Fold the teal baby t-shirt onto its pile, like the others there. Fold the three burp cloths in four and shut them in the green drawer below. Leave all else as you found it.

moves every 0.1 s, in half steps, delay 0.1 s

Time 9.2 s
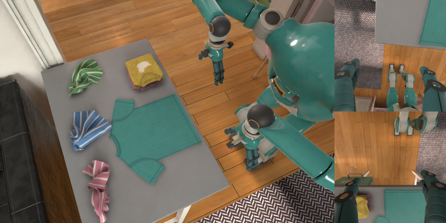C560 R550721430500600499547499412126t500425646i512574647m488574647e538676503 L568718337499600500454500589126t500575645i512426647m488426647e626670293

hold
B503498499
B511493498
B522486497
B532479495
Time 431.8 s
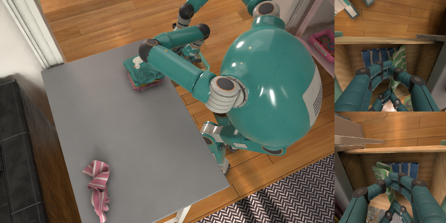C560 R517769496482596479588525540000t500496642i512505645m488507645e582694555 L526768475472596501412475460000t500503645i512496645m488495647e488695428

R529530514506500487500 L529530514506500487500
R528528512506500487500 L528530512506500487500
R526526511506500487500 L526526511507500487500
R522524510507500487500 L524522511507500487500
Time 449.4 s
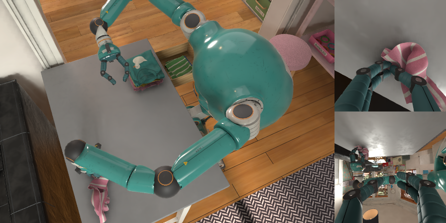C560 R456710408538534414591500541028t500477646i512522646m488522647e474683520 L431755325498600501583502445000t500508646i512496647m488496648e503695302

Lt500485493i500510495m500512494
Lt500476487i500516490m500519490
L500506500t500475485i500519489m500521488
L499496502i500518490m500520489
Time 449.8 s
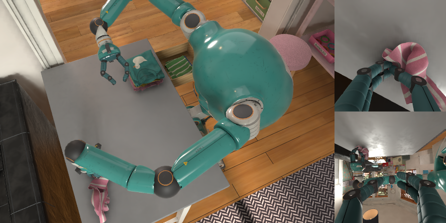C560 R456710408538534414591500541028t500477646i512522646m488522647e474683520 L432756325498600501583502445000t500505645i512497646m488497647e503695302

L499482502
L499460504e499474502
L499442504
L500432506
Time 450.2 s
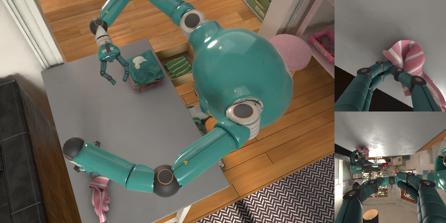C560 R456710408538534414591500541028t500477646i512522646m488522647e474683520 L431748326498600501583502445000t500505645i512497646m488497647e503691303

L509434506
L514438508
L518446511
L514462510
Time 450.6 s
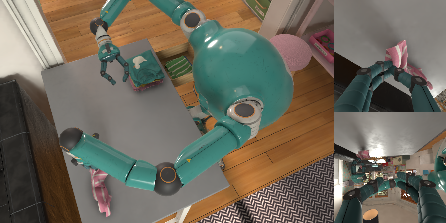C560 R456710408538534414591500541028t500477646i512522646m488522647e474683520 L434735328498600501583502445000t500505645i512497646m488497647e504685301

L511474505
L506488502
hold
hold
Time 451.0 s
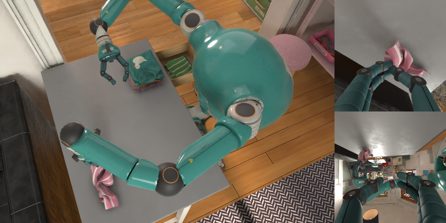C560 R456710408538534414591500541028t500477646i512522646m488522647e474683520 L435731329498600501583502445000t500505645i512497646m488497647e504683301

hold
hold
hold
hold
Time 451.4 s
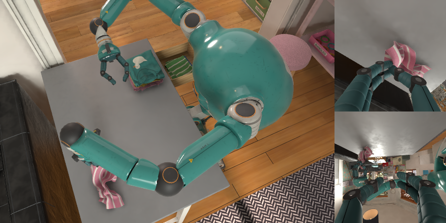C560 R456710408538534414591500541028t500477646i512522646m488522647e474683520 L435731329498600501583502445000t500505645i512497646m488497647e504683301

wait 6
L501488502502500501500
L501472502504500501500
L505454503506500502500
Re500502500 L507442506508500502500e509470496
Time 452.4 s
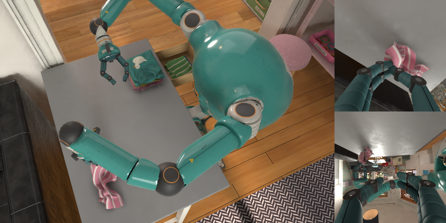C560 R456710408538534414591500541028t500477646i512522646m488522647e474683520 L436726329498600503583504445000t500505645i512497646m488497647e505681301

L511434507507500504500
L514432508507500504500
L518434511510500503500
L518434511510500503500
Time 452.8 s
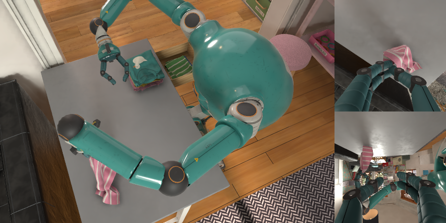C560 R456710408538534414591500541028t500477646i512522646m488522647e474683520 L439712331495599509583509445000t500505645i512497646m488497647e507675299

L520436511510500503500
L522438512507500504500
L524440512507500504500
L526444513510500503500e519472492
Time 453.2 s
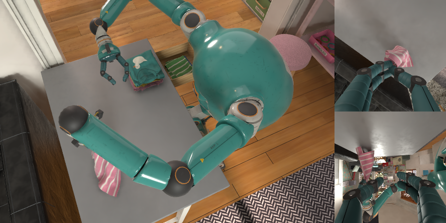C560 R456710408538534414591500541028t500477646i512522646m488522647e474683520 L443699334492599515583515446000t500505645i512497646m488497647e510671298

L527444513510500503500e519472492
L531446514510500503500e517480492
L535448517510500503500
L537450518510500503500
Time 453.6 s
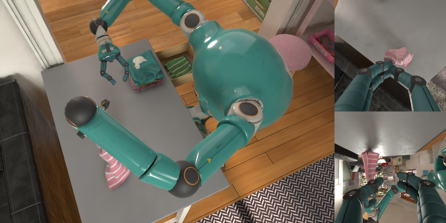C560 R456710408538534414591500541028t500477646i512522646m488522647e474684520 L450687337490597522582521447000t500505645i512497646m488497647e514666296

L540450519509500504500
L544452520509500504500
L548454523510500503500
L550458523508500502500
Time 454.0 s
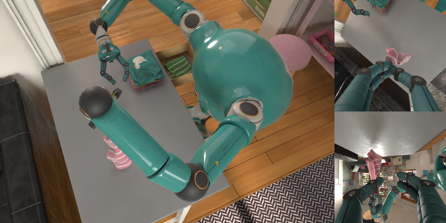C560 R456710408538534414591500541028t500477646i512522646m488522647e474683520 L459676342487595529582527449000t500505645i512497646m488497647e519663293

L550462523508500502500
L544466520508500502500
L533476515506502502500
L520484509504502501500
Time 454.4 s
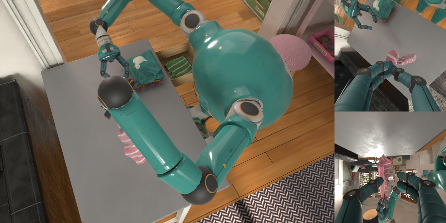C560 R456710408538534414591500541028t500477646i512522646m488522647e474683520 L469669347485593533581531450000t500505645i512497646m488497647e523661291

L509494504502500499500
L504498501
L500500500
hold
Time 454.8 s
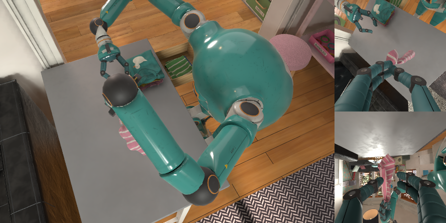C560 R456710408538534414591500541028t500477646i512522646m488522647e474683520 L470668347485593534581531451000t500505645i512497646m488497647e523661291

hold
hold
hold
hold
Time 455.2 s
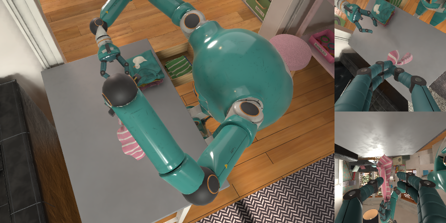C560 R456710408538534414591500541028t500477646i512522646m488522647e474683520 L470668347485593534581531451000t500505645i512497646m488497647e523661291

hold
hold
hold
hold
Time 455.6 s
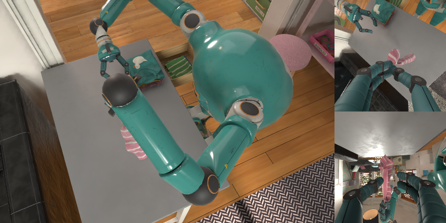C560 R456710408538534414591500541028t500477646i512522646m488522647e474683520 L470668347485593534581531451000t500505645i512497646m488497647e523661291

hold
hold
hold
hold
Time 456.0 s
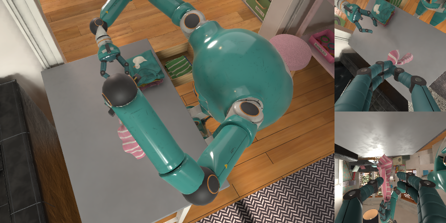C560 R456710408538534414591500541028t500477646i512522646m488522647e474683520 L470668347485593534581531451000t500505645i512497646m488497647e523661291

hold
hold
hold
hold
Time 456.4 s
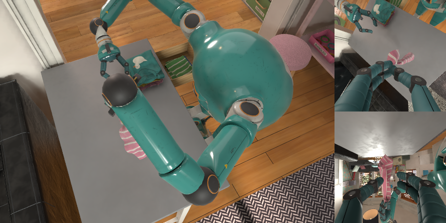C560 R456710408538534414591500541028t500477646i512522646m488522647e474683520 L470668347485593534581531451000t500505645i512497646m488497647e523661291

hold
hold
hold
hold
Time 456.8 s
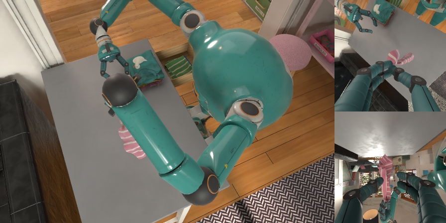C560 R456710408538534414591500541028t500477646i512522646m488522647e474683520 L470668347485593534581531451000t500505645i512497646m488497647e523661291

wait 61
R501500498503500497500t500502500m500499500 L500500500499504502500
R502500494504500493500t500506498i500496499m500495499 L500500500499508504500
R503500488507500489500t500503499i500498500m500498499 L500500500499510504500
R504500485510500486500t500507498i500495499m500494498 L500500500498514506500e502498499
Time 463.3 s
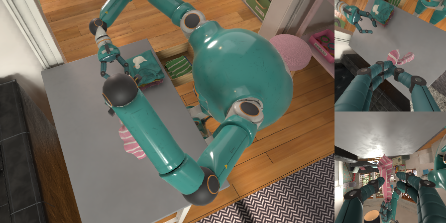C560 R457710407540535415591494541022t500481644i512520646m488519646e473684519 L470668347485593534578532447000t500505645i512497646m488497647e523661291

R505500481511500482500t500498501i500500501m500501501 L500500500498518508500
R506500479511500482500 L500500500496518507500
R506502477511500482500m500502501 L500500500497518505500
R504500476513500483500i500501500 L500500500498520506500
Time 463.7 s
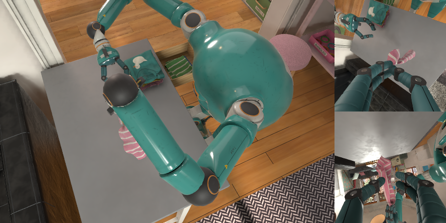C560 R458710402545536418589479540023t500479645i512519647m488520647e469684514 L470668347485593534569535436000t500505645i512497646m488497647e523661291

R507502473513500481500 L500500500498520508500
R508502471511502480500 L500500500496518507500
R508502471511502482500 L500500500496518507500
R508500471513500483500 L500500500498520508500
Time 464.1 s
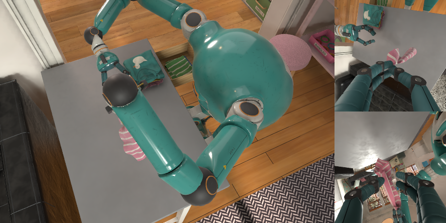C560 R460711396550537422585462536024t500479645i512520647m488520647e464685509 L470668347485593534555537425000t500505645i512498646m488497647e522662291

R508502469513500481500 L500500500498520508500
R508500469511500482500 L500500500497518505500
R511502468511500482500e481494464 L500500500497518505500
R509502465511502482500 L500500500498518508500e502498499
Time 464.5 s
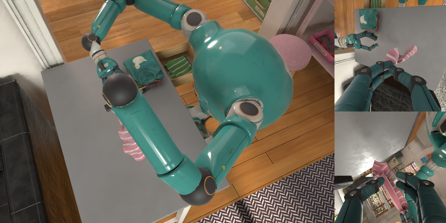C560 R462711389555537425579447532024t500479645i512520647m488520647e460685501 L470669347485593534543537418000t500505644i512498646m488497647e521663291

R510502461513502483500 L500500500498520508500e509494496
R511502459513500481500 L500498500496520507500e511486499
R513502458511500480500 L500500500496518507500
R514502456511502482500 L500500500498518508500
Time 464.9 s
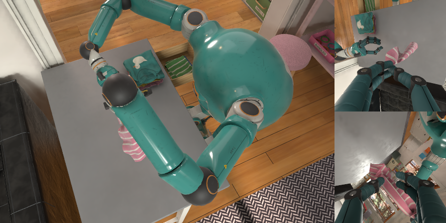C560 R464711381560535428571435528024t500479645i512520647m488520647e456685492 L470668347485593534530537412000t500505644i512497646m488497647e523661291

R513502458510502484500 L500500500498518506500
R510500461510500486500 L500500500498516506500
R508502471507500489500 L500500500497510503500
R505502481504500493500 L500500500497506503500
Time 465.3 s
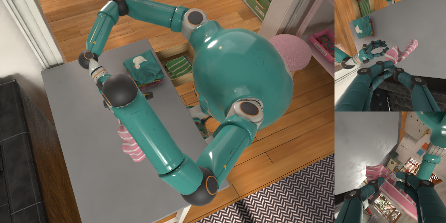C560 R466712373563534430564426522024t500479645i512520647m488520647e453685484 L470669347485593534519536409000t500505644i512498646m488497647e522662291

L500500500499504502500
hold
hold
hold
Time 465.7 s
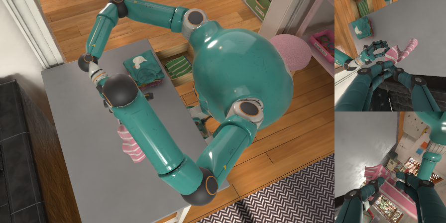C560 R467712372564533430563426522024t500479645i512520647m488520647e453686483 L470669347485593534517536408000t500505644i512497646m488497647e522662291

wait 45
R498500501499498498500 L502500501
R495502505497496497500 L503500503
R492506508495494495500 L507500504
R491508510493490494500 L509500504
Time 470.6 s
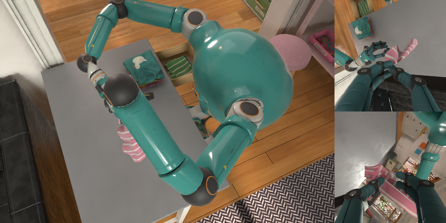C560 R466712373566530432561425525024t500479645i512520647m488520647e453688483 L470669348485593534517536408000t500505644i512497646m488497647e523662291

R489508510491488494500 L510500503
R487508509491488494500 L510500503
R487508509492488492500 L509500504
R490508508492488492500 L509500504
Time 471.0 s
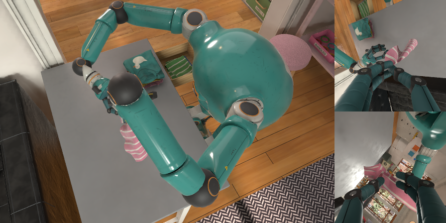C560 R463713375573523436554424535024t500479645i512520647m488520647e452693480 L473669348485593534517536408000t500504644i512497646m488497647e523662290

R491508502492488492500 L511500505
R492510498492488492500 L511500505
R495510497492488492500 L509500504
R495508497491490494500 L509500504
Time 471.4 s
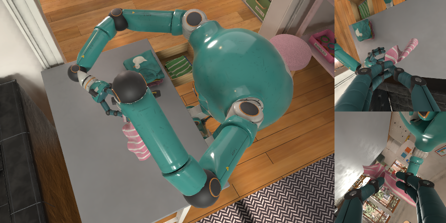C560 R462715376580514442546423544024t500479645i512520647m488520647e451698474 L475669349485593534517536408000t500504644i512497646m488497647e524662290

R495508497491490494500 L512500503
R495508497492488492500 L512498503
R493508494492488492500 L509498504
R493508494492488492500 L509500504
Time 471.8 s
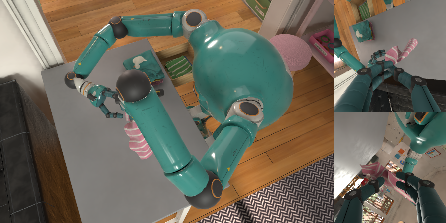C560 R460717375585506448538424553024t500479645i512520647m488520647e451703467 L477668350485593534517536409000t500504644i512497646m488497647e525662289

R495508495491488494500 L509500504e509496496
R497506495493490494500 L508500502
R499504496495494495500 L505500503
R499502498497496497500 L503500503
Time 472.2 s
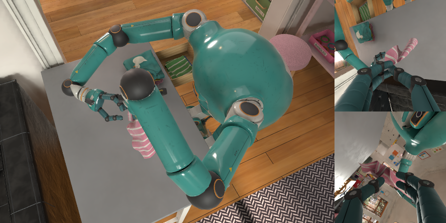C560 R459718374589499454530425559024t500479645i512520647m488520647e452707460 L478669351485593534517536408000t500504644i512497646m488497647e526661289

hold
hold
hold
hold
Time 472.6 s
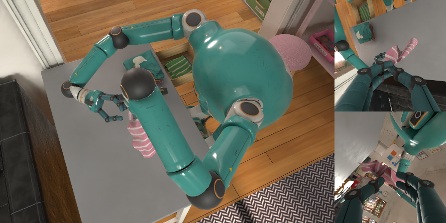C560 R459718374589499455529426560024t500479645i512520647m488520647e452707459 L479668351485593534517536408000t500504644i512497646m488497647e526661289

hold
hold
hold
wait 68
R505498497
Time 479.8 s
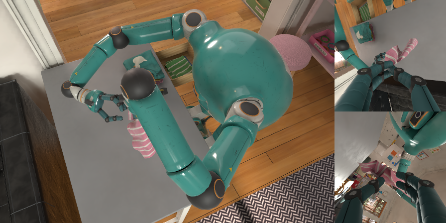C560 R459718374589499455529426560024t500479645i512520647m488520647e452707459 L479669351485593534517536408000t500504644i512497646m488497647e526661289

R512496495
R519494492
R525492490
R528494487
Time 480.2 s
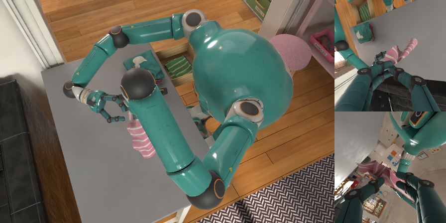C560 R463717373589499455529426560024t500479645i512520647m488520647e452706461 L479669351485593534517536408000t500504644i512497646m488497647e526661289

R531496485
R528496487
R526498488
R519500491
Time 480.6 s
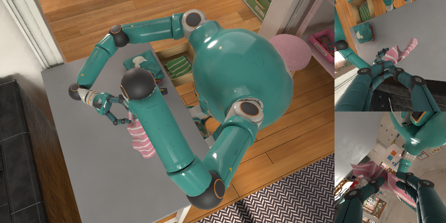C560 R470716369589499455529425560024t500479645i512520647m488520647e452707461 L479669351485593534517536408000t500504644i512498646m488497647e526661289

R512500493
hold
hold
hold
